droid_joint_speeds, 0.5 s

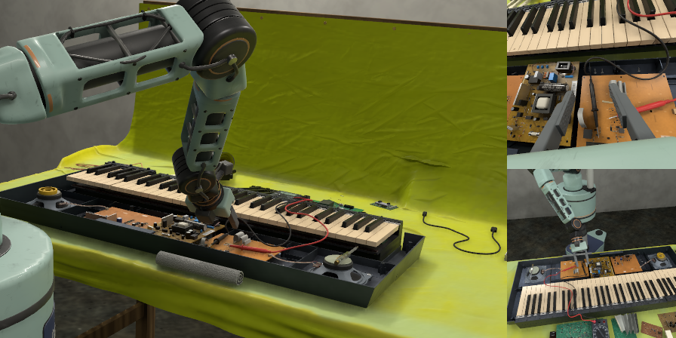R joints -14 71 39 95 19 -25 119, 545 519 811, 43 61 -67, 82 -58 0, 52. Torso joints 169. Camera 128 -1006 1315, 29 93 -23, 96 -29 6

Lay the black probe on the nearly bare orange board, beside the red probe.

[0.19, -0.33, 0.11, 0.42, 0.06, -0.06, 0.04, 0.25, 0.000]
